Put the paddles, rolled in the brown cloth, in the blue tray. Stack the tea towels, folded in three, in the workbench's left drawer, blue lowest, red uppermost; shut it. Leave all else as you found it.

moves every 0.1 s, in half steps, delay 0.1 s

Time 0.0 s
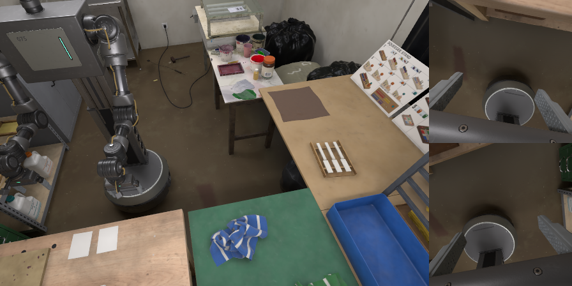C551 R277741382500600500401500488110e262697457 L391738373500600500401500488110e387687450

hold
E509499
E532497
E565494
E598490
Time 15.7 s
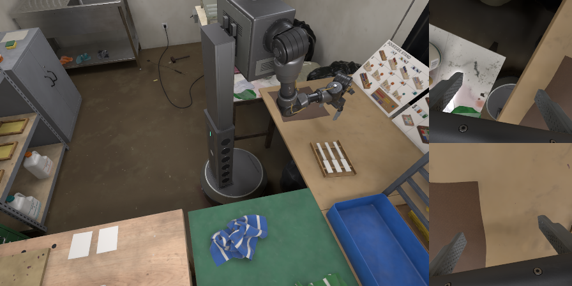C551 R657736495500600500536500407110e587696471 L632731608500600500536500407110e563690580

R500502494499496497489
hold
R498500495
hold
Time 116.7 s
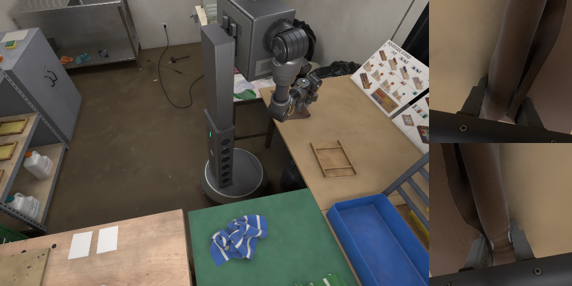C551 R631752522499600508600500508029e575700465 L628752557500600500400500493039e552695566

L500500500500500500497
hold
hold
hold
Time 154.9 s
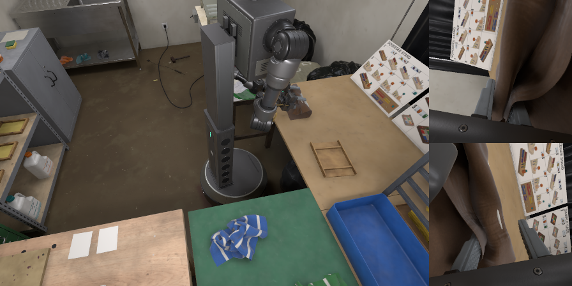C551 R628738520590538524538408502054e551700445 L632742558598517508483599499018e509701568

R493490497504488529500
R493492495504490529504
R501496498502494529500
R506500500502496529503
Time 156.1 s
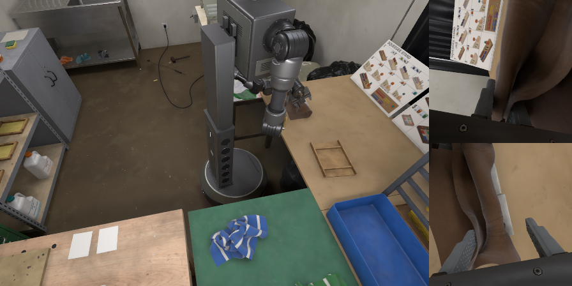C551 R630737520545582535587450506075e563701441 L632742558598517508483599499018e509701568

R502504501493500529500
R501508503485502526500
R504508506482502525500
R507510505481504527500
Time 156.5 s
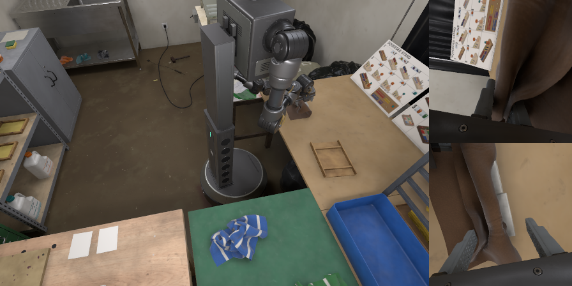C551 R630737521529591530594468508075e564701449 L632742558598517508483599499018e509701568

R505510504483504528500
R503508503483504526500
R502506507481502527500
R502506505482502525500
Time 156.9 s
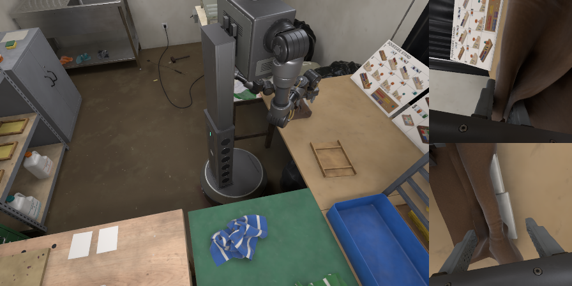C551 R631740522508599515599491508075e577700460 L632742558598517508483599499018e509701568

R503512503490502515500
R501522503
R497524501
R498522499
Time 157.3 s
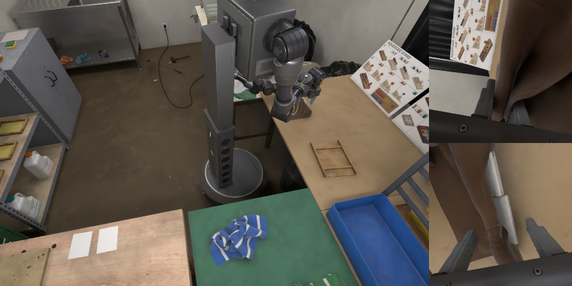C551 R632743523498600508600501507075e579699464 L632742558598517508483599499018e509701568

R500514500
hold
hold
hold
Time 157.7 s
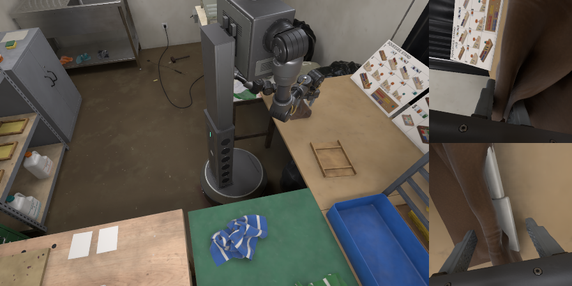C551 R632746523499600508600501507075e578699465 L632742558598517508483599499018e509701568

hold
R502492494500500500504 L500502500499500514500
R507486488500500500507 L502506501497500529500
R510484485 L500508500497500535500
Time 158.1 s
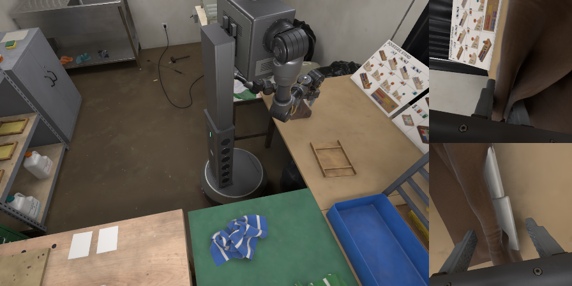C551 R632745522499600508600501507075e578699464 L632742558597521508479598499018e509701568

R510486485500500500503 L500508500497500535500
R510486487 L500508500498500533500
R509484488 L500508500498500533500
R506490491 L500508500497500535500e523500485
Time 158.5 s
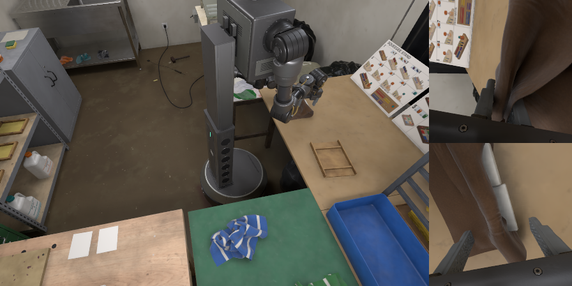C551 R634742519499600508600501507085e579699463 L632744558589546507454589498018e510701568

L500508500497500535500
L499508497497500535500
L498508499497500535500
L500510500497500535500
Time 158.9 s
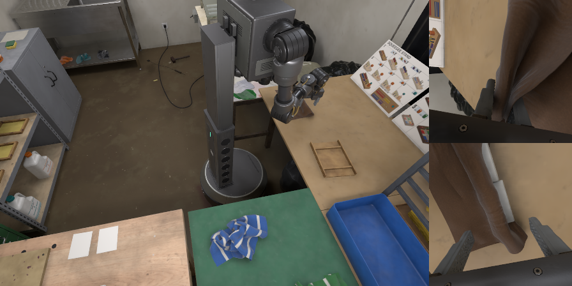C551 R635741518499600508600501507085e580699462 L632746558574567506433574496018e516701566

L500510500497500535500
L498510499497498535500
L498510499497500535500
L498510499497500535500
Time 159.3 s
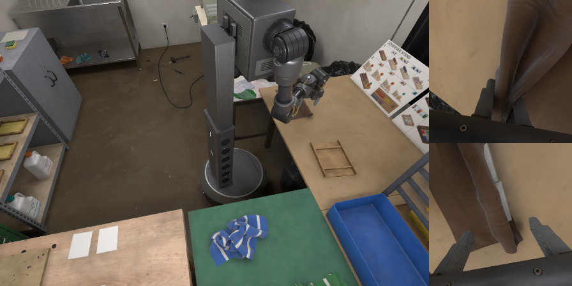C551 R635741518499600508600501507085e580699462 L632748558554584504416554494018e526701565

L498508499497500535500
L498508499497500535500
L497508501497500535500
L497508501497500535500
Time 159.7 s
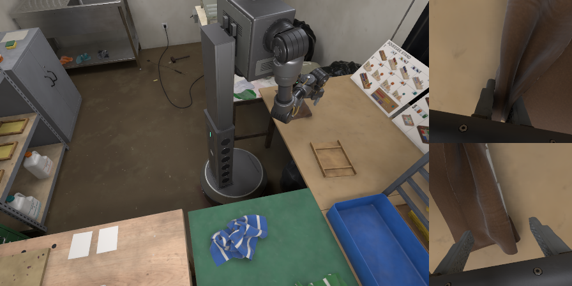C551 R635741518499600508600501507085e580699462 L631751558527596502404527493018e542698566

L498508499498500533522
L500506500500500522500
L500502500
hold
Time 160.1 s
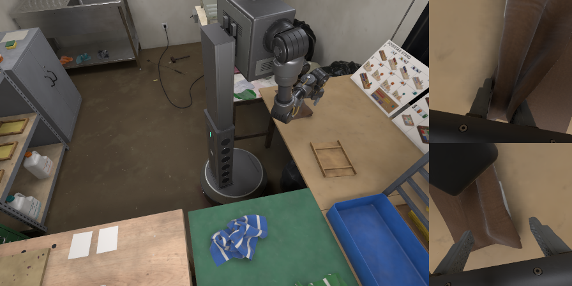C551 R635741518499600508600501507085e580699462 L631752558508600501401508493033e551695566

hold
hold
hold
hold
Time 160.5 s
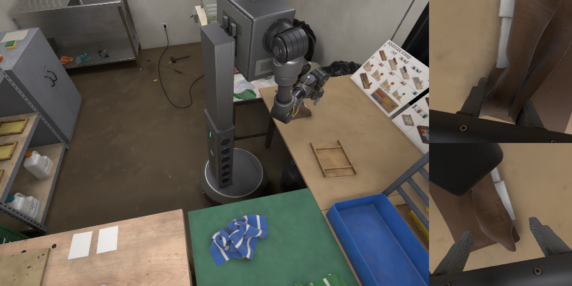C551 R635741518499600508600501507085e580699462 L631752558508600501401508493040e551695566

hold
hold
R508502514496496499473
R517506528490490498460
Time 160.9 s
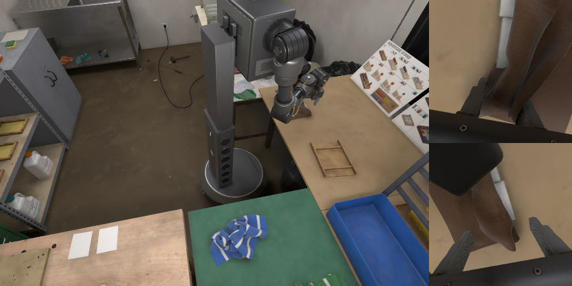C551 R635741518499600508600501508085e581699463 L631752558508600501401508493040e551695566

R521508534489488500460
R520510531490488498460
R513514527494492498464
R507520520498498499469
